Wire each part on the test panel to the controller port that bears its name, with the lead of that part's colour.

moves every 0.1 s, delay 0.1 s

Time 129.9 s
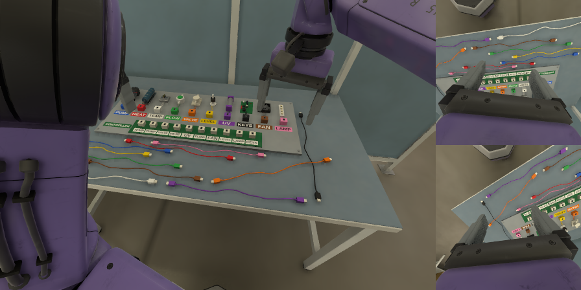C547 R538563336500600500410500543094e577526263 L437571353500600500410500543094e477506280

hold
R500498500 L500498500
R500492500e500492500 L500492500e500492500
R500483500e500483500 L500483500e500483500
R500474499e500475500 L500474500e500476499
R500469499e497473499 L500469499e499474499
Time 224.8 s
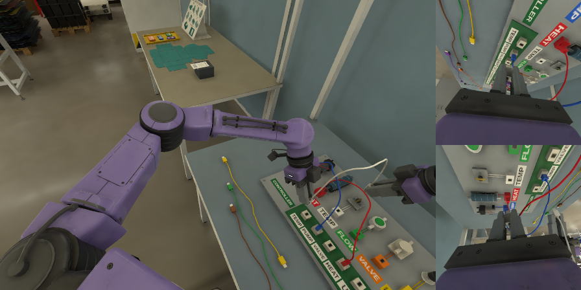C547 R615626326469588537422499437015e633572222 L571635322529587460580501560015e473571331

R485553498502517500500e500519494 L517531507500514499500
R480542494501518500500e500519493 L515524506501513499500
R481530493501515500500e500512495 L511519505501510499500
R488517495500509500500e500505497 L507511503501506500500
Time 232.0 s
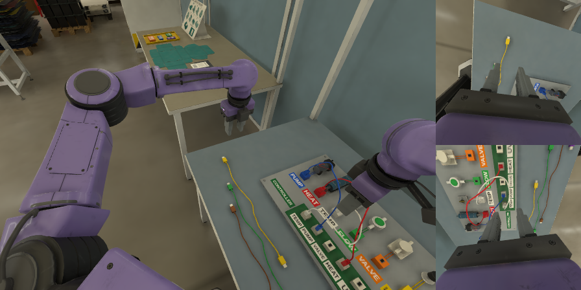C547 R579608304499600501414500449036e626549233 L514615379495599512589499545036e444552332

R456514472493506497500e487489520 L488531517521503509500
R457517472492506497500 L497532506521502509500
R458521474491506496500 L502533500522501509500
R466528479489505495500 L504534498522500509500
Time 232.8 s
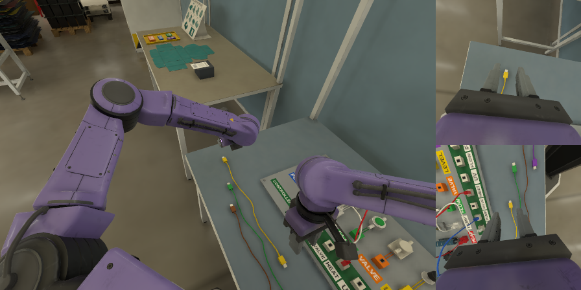C547 R553625287510597477409500459036e612545254 L509639387474577558591500541036e452558334

R501548501487500494500e479529531 L503543498520500508500e540531498
R501541501490500495500 L502539497518500507500e536533496
R500533500492500497500 L502532497514501506500
R500520500 L501519498509501504500
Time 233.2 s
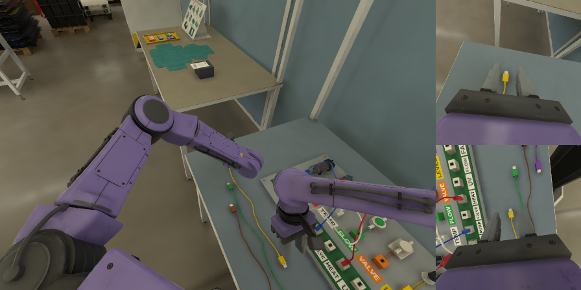C547 R553643287517590461408500460036e604555265 L509655386467557575591500540036e465569334

hold
L500501499501500500500
hold
hold
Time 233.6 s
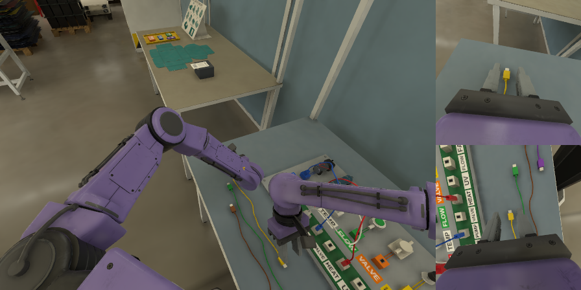C547 R553648287518588457408500460036e602558268 L510660386466550580592500540036e470574333

hold
L499507503500500500490
L498514505500501500500
L498517506
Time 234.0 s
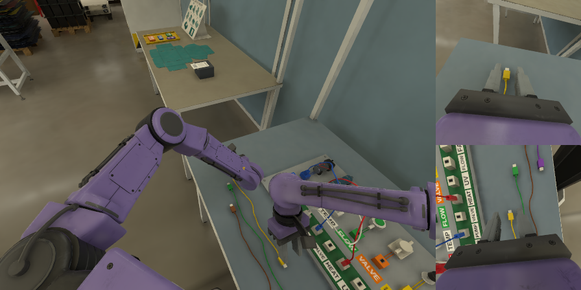C547 R553648287518589457408500460036e602558268 L510661386466550579592500540026e470574333

L498515504
L499511502
L500507500
L500504500
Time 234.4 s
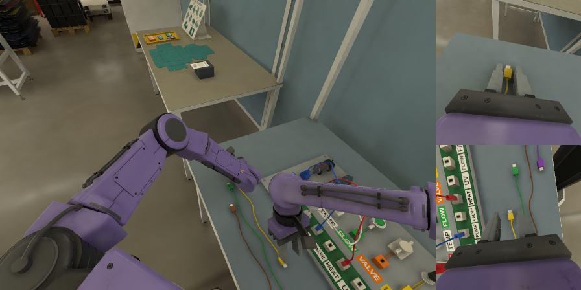C547 R553648287518589457408500460036e602558268 L509666388466550580592500539026e471577332

hold
hold
hold
L500501500500500500474
hold
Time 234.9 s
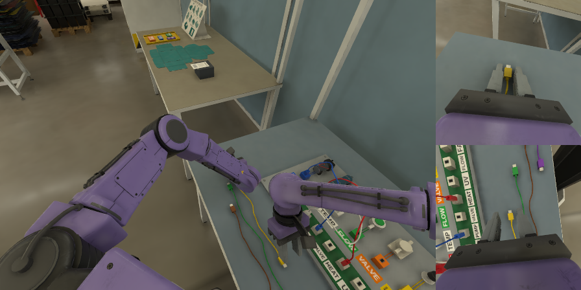C547 R553648287518589457408500460036e602558268 L509667388466550580592500539026e472578332

hold
hold
L501498499497500499500
L502491497491500497500
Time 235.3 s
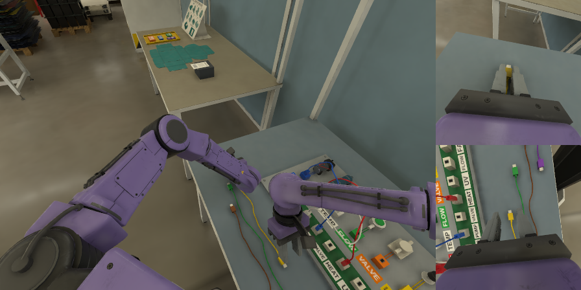C547 R553648287518589457408500460036e602558268 L509667388466550580592500539015e472578332

R500502501497500498500 L503484494486500494500e478478508
R499505501492500496500e494503505 L503478492482500492500e470475508
R499510502487500494500e477512517 L504478491480500491500e468477506
R499513503484500493500 L503480492479500491500e470482505
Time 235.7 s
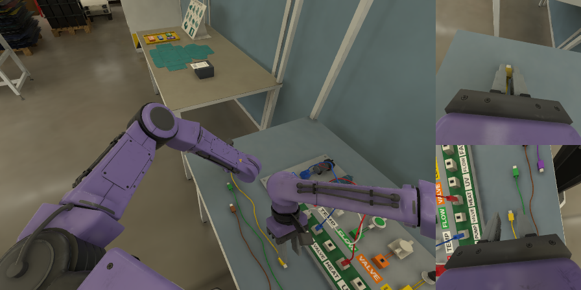C547 R553649288521586452408500460036e600559269 L510661386471565570592500539015e465572334

R499515504482500492500 L503484493478500492500
R499515504481500492500 L503486494478500492500
R498516503481500492500 L503488494479500491500
R498515503481500492500 L503489494479500491500
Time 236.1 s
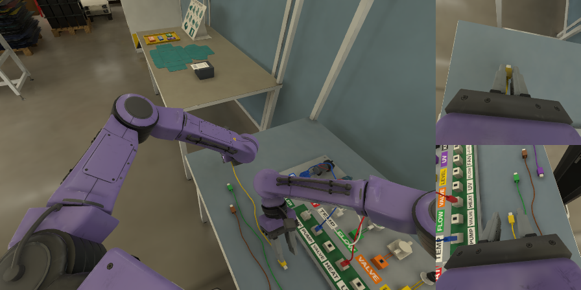C547 R553655289528570434408500461036e588567277 L511656383479584550592500539015e455567335

R498513503484500493500 L502490495479500491500
R499511503486499494500 L502491495479500491500
R499508502491499496500 L502491495479500492500e488507500
R500505501495500498500 L502491494479500492500
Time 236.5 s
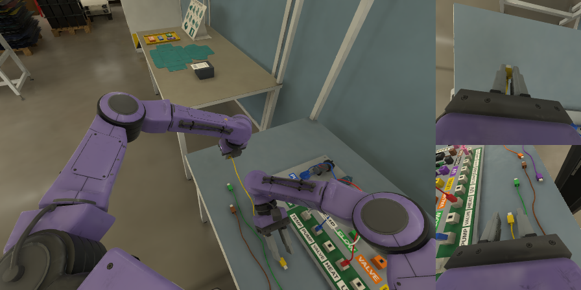C547 R552660290534552422408500460036e574577281 L512653381489596526592500539015e449566335

L502492495481500492500
R501500500 L502493496484500493500
L501496497488500495500
L501497498
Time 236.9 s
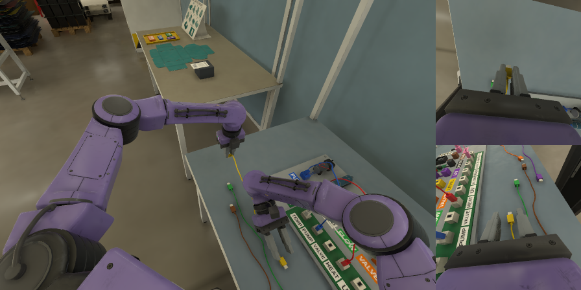C547 R552660290534550420408500460036e570579281 L513649379499600504592500539015e446568335

hold
hold
hold
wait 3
R502507496500498500490
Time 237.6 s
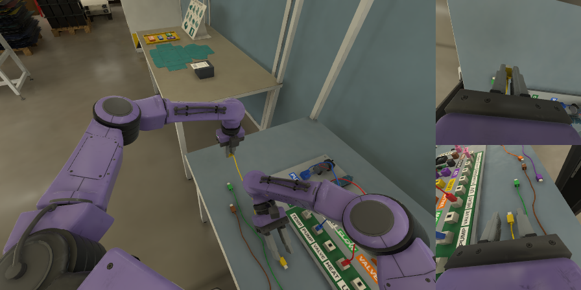C547 R552660290534550420408500460036e570579281 L513648379500600500592500539015e446568335

R503514492500496500500
R503517491500495500500
R502516493
R501511496e501510499
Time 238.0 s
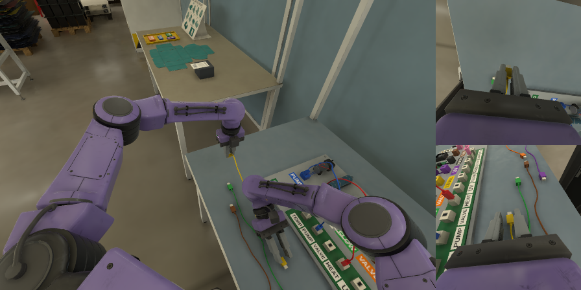C547 R553664288537550422410500457026e571581281 L513648379500600500592500539015e446568335

R500508498e501509499
R500504500
hold
hold
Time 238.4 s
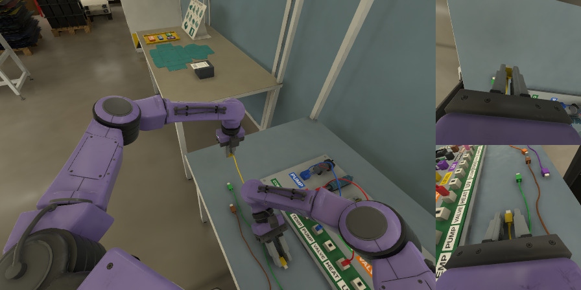C547 R553667287538550422410500456026e571584280 L513648379500600500592500539015e446568335

hold
R500501500500499500474
hold
hold
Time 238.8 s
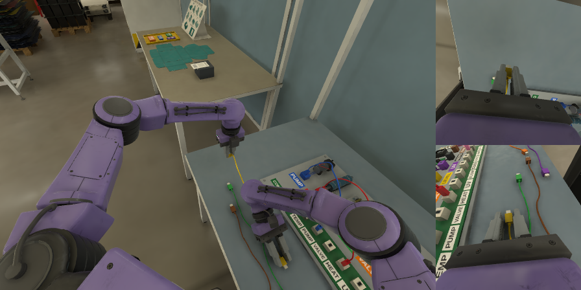C547 R553667287539549422410500456015e571584281 L513649379500600500592500539015e446568335

R500501500501500500500
hold
hold
hold
R499493503506500503500 L500489500
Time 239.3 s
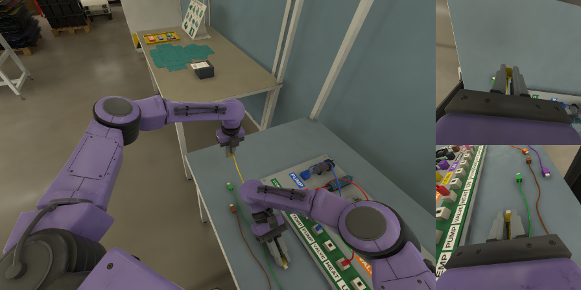C547 R553667287539550422411500455015e571584281 L513649379500600500592500539015e446568335

R498484505511500505500 L500477500
R497474508516500508500 L500465500
R495469509519500509500e536461492 L498460499499499500500e493485498
R494467511520500510500 L494458498498495498500
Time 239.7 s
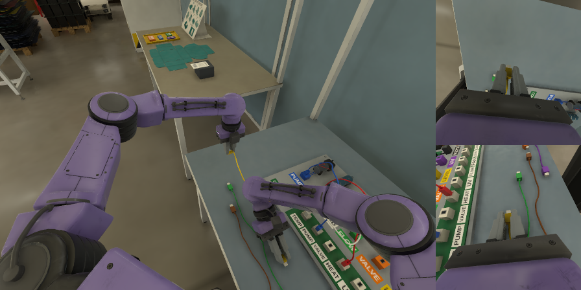C547 R553662289536560429411501455015e577576280 L513642379500600500592500539015e445565334

R493467512520499511500 L490461498497491496500
R491468513518497512500 L487468497496488495500
R489469514517495513500e528477484 L485475497495486495500
R488470516516493513500e524483485 L485480497495486494500
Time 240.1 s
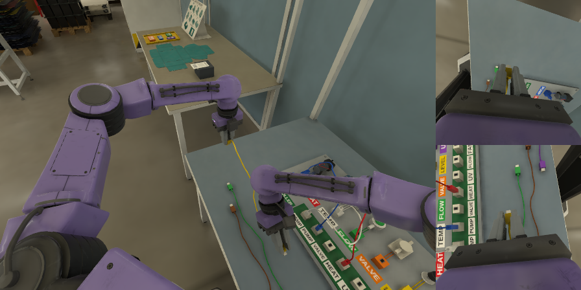C547 R550650293527580447411499454015e589562276 L510628378505600498588497547015e439559333

R486471517515492514500e523488485 L485483498495486494500
R485472518514490514500e519492487 L485485497495486494500
R484473518513489514500 L485485497495486494500
R483474518512488514500 L485487497495486494500
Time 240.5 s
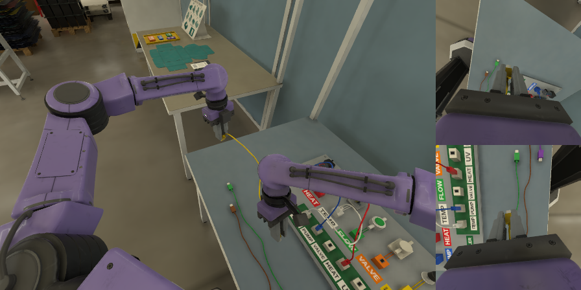C547 R545640299516593466417494445015e598557270 L505621377513599493578494563015e431557331

R482475519512487514500 L485487497495486494500
R482476519511486514500 L485489497495486494500
R482477520511486514500e511508494 L485489497495486494500
R482478519511486514500 L485489497495486494500
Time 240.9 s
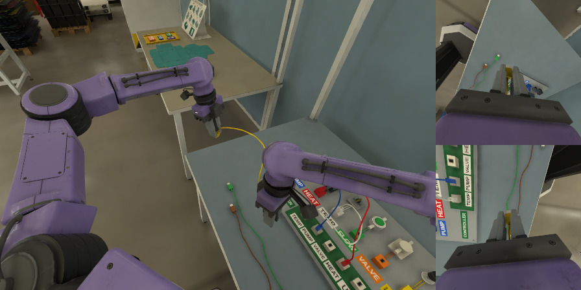C547 R539630306503598482429490431015e602556267 L499617376522597491565492576015e423557328

R482478519510486514500 L485489497495486494500
R481478519510485514500 L486489497495486494500
R481478520510485514500 L485490496495486494500
R481478520510485514500e504516500 L485490497495486494500
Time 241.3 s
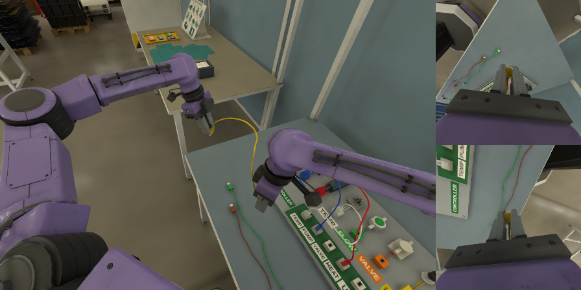C547 R532622313488599493445488418015e605560266 L494613375531594490550493586015e415557324

R481478521510485514500 L485490497495486494500e479508488
R481479520510485514500 L486490497495486494500
R481479520510485513500 L486490496495486495500
R481478520510485513500 L486490497495486495500
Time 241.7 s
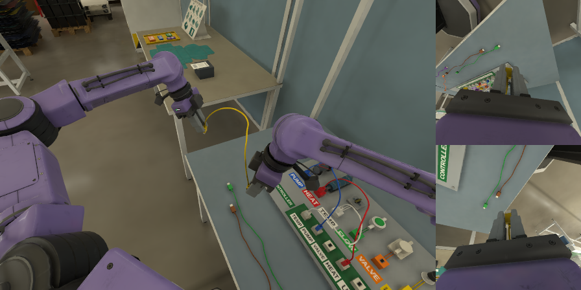C547 R525614320471596501464490407015e606565267 L488609374540591491533495594015e407560319

R481478519510485513500 L487490497495487495500
R483481517509487512500 L489492498496489495500
R486485514507490510500 L491494498497492496500
R492491508504494506500 L495496498
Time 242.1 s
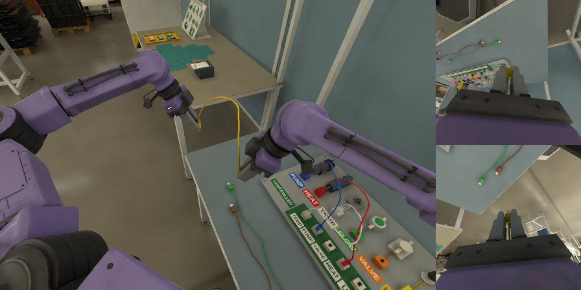C547 R518607327456590505483497402015e604569268 L484606373548588493517499599015e401562315

L498498499499498499500
hold
R500500500
hold
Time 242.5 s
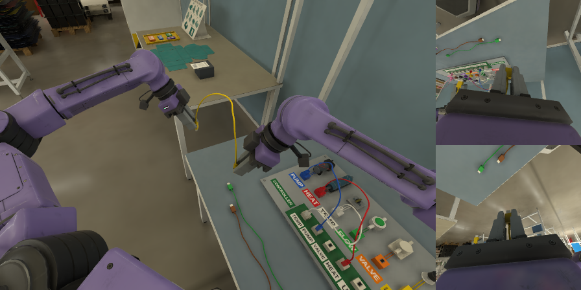C547 R516604329451587506488500401015e603571269 L482605372550587494512500599015e399562313

hold
B500500496
B500500489
B500500480
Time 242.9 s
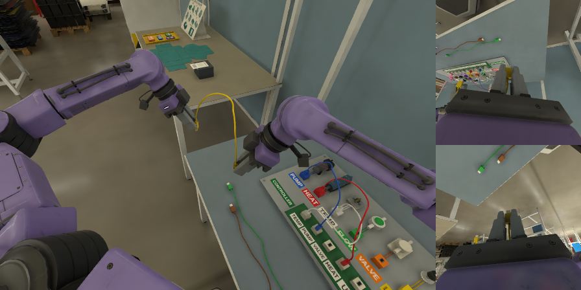C547 R516605329451587506488500401015e603571269 L482605372550586494512500599015e399562313

B500500472
R502500500 L502499500 B500500465
B500500458
B500500451
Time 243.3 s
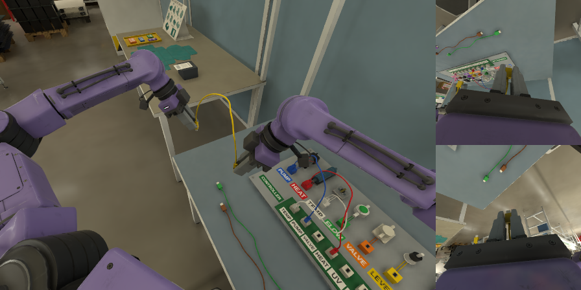C547 R516605329451587506488500401015e602571271 L483605372550587494512500599015e398562312

R501500499 L501500500 B500500445
B500500439
B500500433
L501500499 B500500428
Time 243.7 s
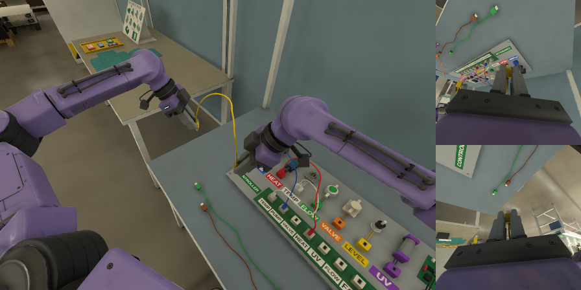C547 R516605329451587506488500401015e602571271 L483605373550587494512500599015e398562311

B500500425
R501499499 L501499499 B500500422
B500500419
B500500417
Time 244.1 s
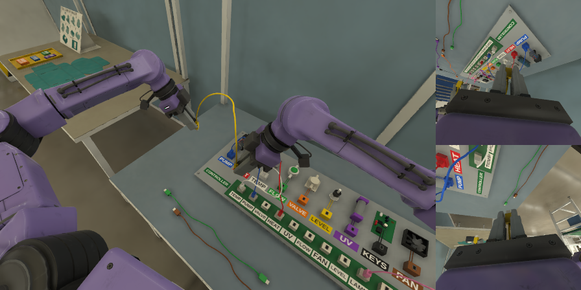C547 R516605329451587506488500401015e602571272 L483605372550587494512500599015e397562310

B500500416
L501500500 B500500416
R500500500 B500500416
B500500417
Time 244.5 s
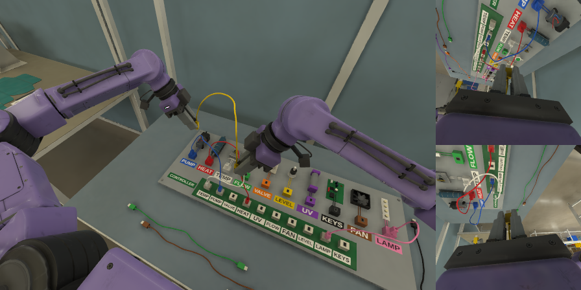C547 R516604329451587506488500401015e602571272 L483605373550587494512500599015e397562310

B500500419
B500500422
B500500426
L499499499 B500500430
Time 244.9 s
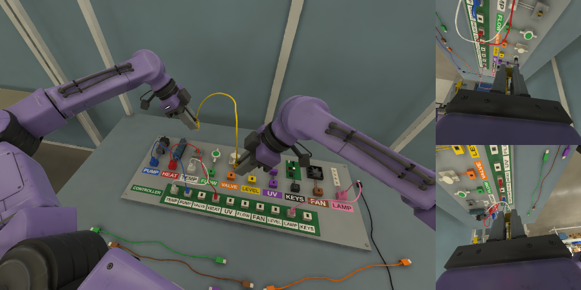C547 R516605329451587506488500401015e602571272 L483605373550587494512500599015e397562311

B500500435
B500500440
B500500447
B500500453
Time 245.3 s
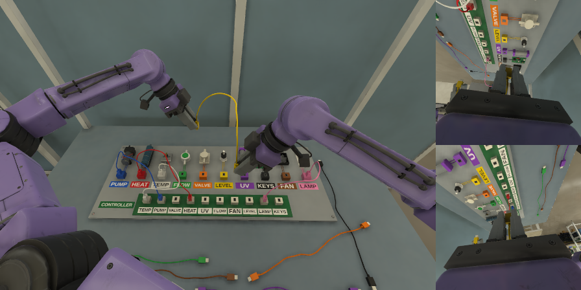C547 R516605329451587506488500401015e602571271 L483605373550587494512500599015e398562312

L499500500 B500500460
R499500500 B500500467
B500500475
B500500483
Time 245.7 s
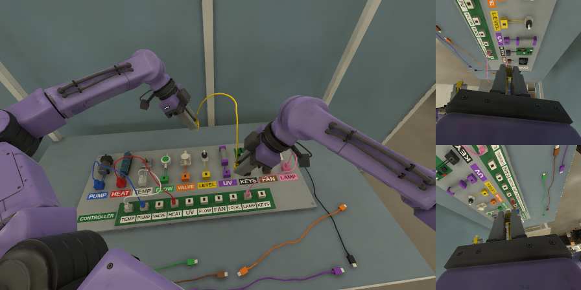C547 R516605329451587506488500401015e603571270 L483605373550587494512500599015e399562313

R498500500 L498500499 B500500491
Re499505501
hold
hold
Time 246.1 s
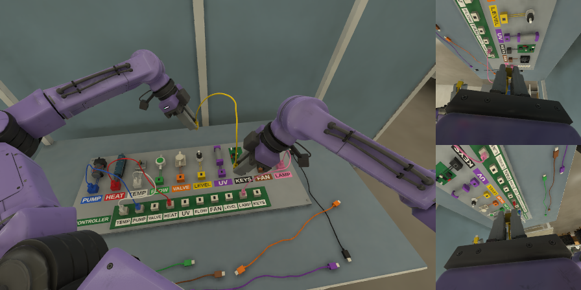C547 R516605329451587506488500401015e603571269 L482605372550587494512500599015e399562313

hold
hold
hold
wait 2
R500517500 L500517500
